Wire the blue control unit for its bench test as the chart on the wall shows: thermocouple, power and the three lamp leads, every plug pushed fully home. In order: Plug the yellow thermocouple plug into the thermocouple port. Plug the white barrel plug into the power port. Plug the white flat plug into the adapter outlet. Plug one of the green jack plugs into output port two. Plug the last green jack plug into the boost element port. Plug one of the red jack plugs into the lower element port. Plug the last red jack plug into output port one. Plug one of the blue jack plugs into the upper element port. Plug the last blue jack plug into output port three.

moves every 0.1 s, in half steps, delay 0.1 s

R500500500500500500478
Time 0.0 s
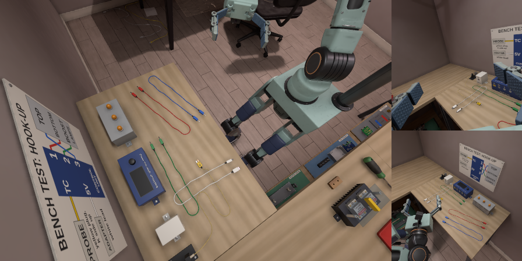C568 R538593355492507401400495508138e618543413

R481508480503508499500
R454522448505522499460
R436530426506532497468
R433532424507534495460e491476467
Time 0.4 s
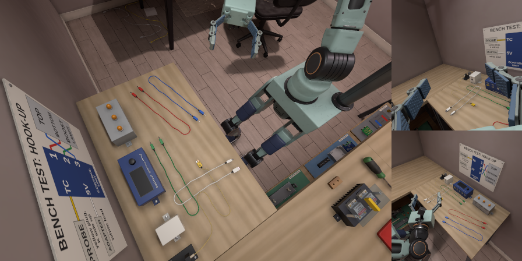C568 R531596347482510402402495518107e617541411

R434532427509534496500e489480471
R431532428508536498471e485482470
R432534426508538498500e481486473
R436534426507538495476
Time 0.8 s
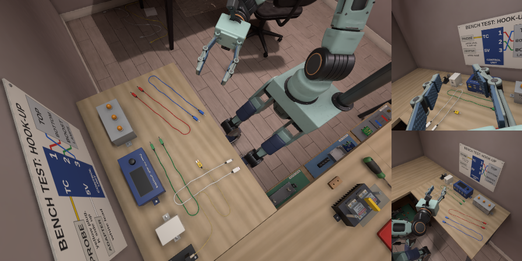C568 R517603331458515411409496542063e614537405

R442534432507536495500
R448534433508536493500e457484459
R455536435507536492493e449462408
R460536438507536492500e449456376
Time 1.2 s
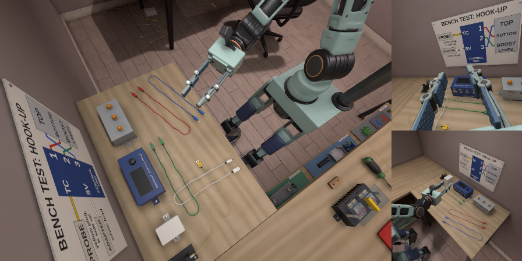C568 R505611315437522425423498564043e606536400

R466526455506530497500e465466388
R481512480505516499500e489476415
Re503482435
R500498500500502500500e507486448
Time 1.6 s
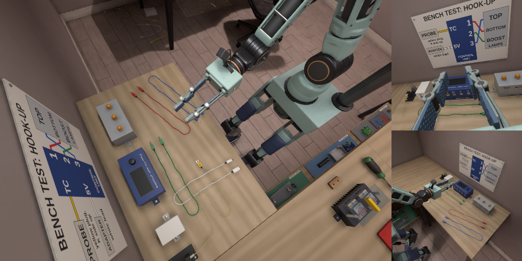C568 R499616307427526437434497575037e598529378

Re504490456
R500500500e504492461
Re504494465
Re504496470
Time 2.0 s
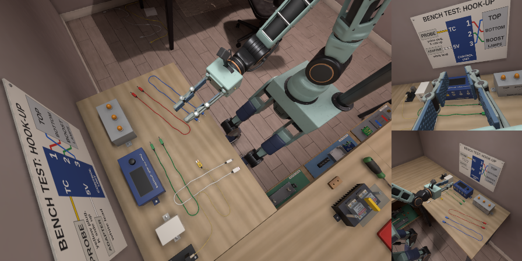C568 R499615307426526437435497576037e599526368

Re503496474
Re502496476
Re501498478
R500500500
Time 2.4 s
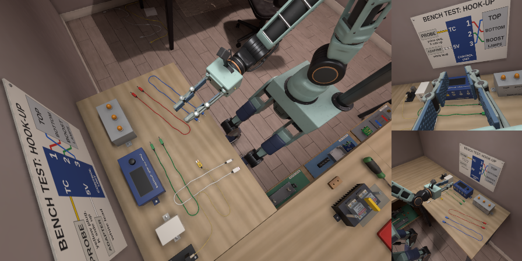C568 R499615307426526437435497576037e600525362

Re502498480
hold
Re502498480
hold
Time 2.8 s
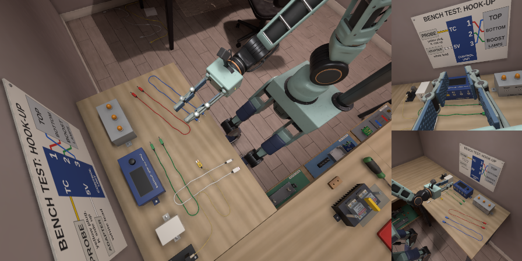C568 R499615307426526437435497576037e600525359

Re501500482
hold
Re502500480
hold
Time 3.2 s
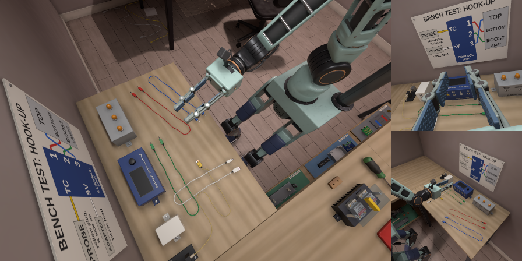C568 R499615307426526437435497576037e600525354

Re501500482
hold
Re502500480
Re501500478
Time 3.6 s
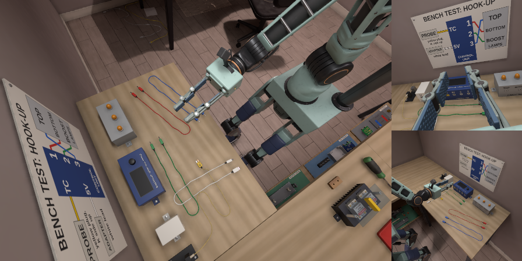C568 R499615307426526437435497576037e601525352

Re500500479
Re502500480
Re503502479
Re501502478
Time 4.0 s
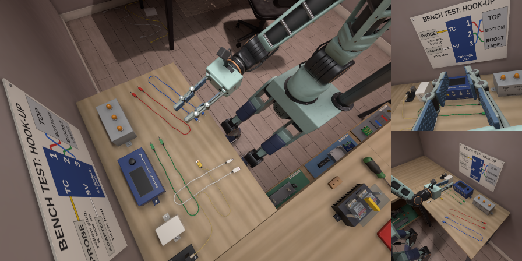C568 R499615307426526437435498576037e601525347

Re501502475
R498500496502502501497e503502471
R484512475503514499500e508504463
R475524456503528495500e509506452
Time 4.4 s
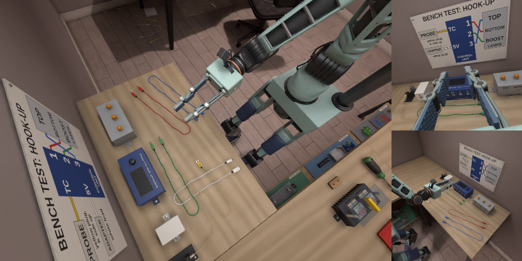C568 R499616307425526439436497577034e601526342

R480526459503526495500e511506458
R490520473502518497500e509506468
R493514484502514497500e510508462
R494516483502512497500e517516434
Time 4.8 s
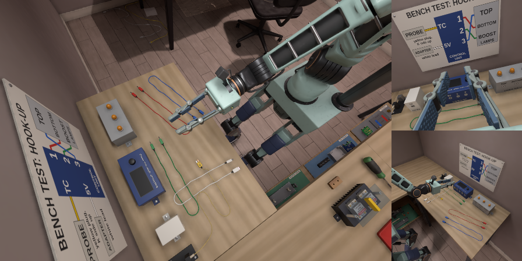C568 R495621299417530452449498586034e603528333

R494524483501512494500e531540382
R493512480502514497500e559568342
R494502471502516501500e583596328
R495506465500520500500e590618344
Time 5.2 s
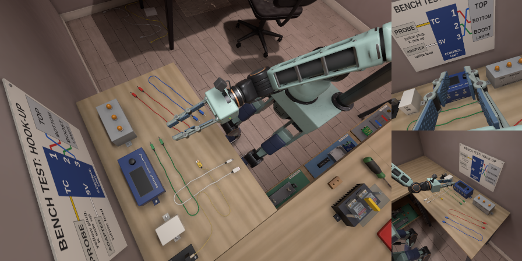C568 R494624295414534461458498591034e610536310

R492514465499522497500e584620375
R495522465501526494500e579612407
R498530460501532494500e573598434
R502534457501536494500e561574459
